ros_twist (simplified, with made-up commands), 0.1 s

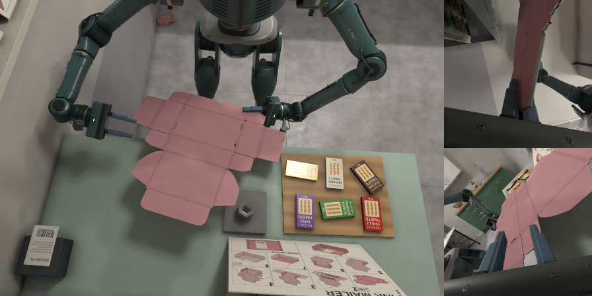R 465 -326 168, 11 96 -26, 86 -22 -46, 36. L 302 41 23, 13 -98 15, -37 10 92, 3. Base. Camera 881 -19 1063, -38 -2 -93, -6 100 0

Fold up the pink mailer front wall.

right_twist: {linear: {x: 0.002, y: 0.006, z: -0.100}, angular: {x: 0.29, y: 1.15, z: -0.01}}
right_gripper: {position: 0.036}
left_twist: {linear: {x: 0.000, y: 0.000, z: 0.000}, angular: {x: 0.00, y: 0.00, z: 0.00}}
left_gripper: {position: 0.000}
cmd_vel: {linear: {x: 0.000, y: 0.000}, angular: {z: 0.00}}
